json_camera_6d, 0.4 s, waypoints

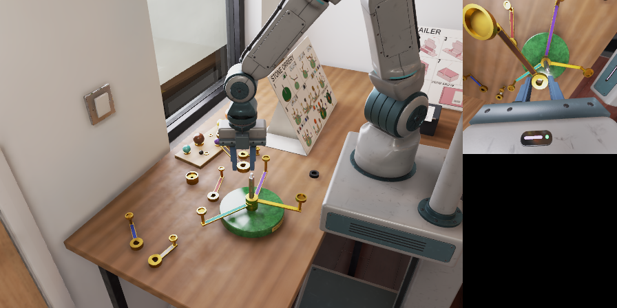R 30 27 953, 4 82 58, 100 -1 -6, 33. Base. Camera 758, -3 -81 -58
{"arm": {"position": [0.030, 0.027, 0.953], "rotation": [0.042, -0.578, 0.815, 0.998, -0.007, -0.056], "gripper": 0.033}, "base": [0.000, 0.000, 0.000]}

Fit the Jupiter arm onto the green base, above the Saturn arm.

{"arm": {"position": [0.044, 0.030, 0.960], "rotation": [0.051, -0.578, 0.814, 0.998, -0.002, -0.064], "gripper": 0.000}, "base": [0.000, 0.000, 0.000]}
